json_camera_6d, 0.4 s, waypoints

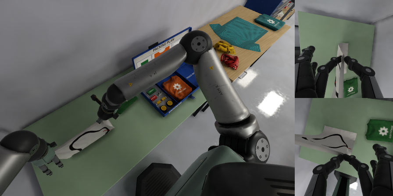R -230 101 702, -41 39 83, 49 -67 56, 0, tips 0 -9 145, 23 78 145, 0 3 148, -23 77 145. L -451 254 596, -40 42 81, -59 -80 13, 0, tips 0 10 146, 23 -78 145, 0 -7 148, -23 -77 145. Base. Camera 1053, 3 -52 -85
{"right": {"position": [-0.230, 0.101, 0.702], "rotation": [-0.769, -0.634, -0.077, 0.494, -0.666, 0.559], "gripper": 0.000, "thumb": [0.000, -0.009, 0.145], "index": [0.023, 0.078, 0.145], "middle": [0.000, 0.003, 0.148], "ring": [-0.023, 0.077, 0.145]}, "left": {"position": [-0.451, 0.254, 0.596], "rotation": [-0.703, 0.427, -0.569, -0.587, -0.799, 0.126], "gripper": 0.000, "thumb": [0.000, 0.010, 0.146], "index": [0.023, -0.078, 0.145], "middle": [0.000, -0.007, 0.148], "ring": [-0.023, -0.077, 0.145]}, "base": [0.000, 0.000, 0.000]}

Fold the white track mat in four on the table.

{"right": {"position": [-0.202, 0.139, 0.704], "rotation": [-0.782, -0.623, -0.002, 0.514, -0.647, 0.563], "gripper": 0.000, "thumb": [0.000, 0.007, 0.137], "index": [0.023, 0.078, 0.145], "middle": [0.000, -0.023, 0.132], "ring": [-0.023, 0.077, 0.145]}, "left": {"position": [-0.424, 0.293, 0.598], "rotation": [-0.707, 0.427, -0.564, -0.610, -0.771, 0.181], "gripper": 0.000, "thumb": [0.000, -0.009, 0.136], "index": [0.023, -0.078, 0.145], "middle": [0.000, 0.022, 0.131], "ring": [-0.023, -0.078, 0.145]}, "base": [0.000, 0.000, 0.000]}
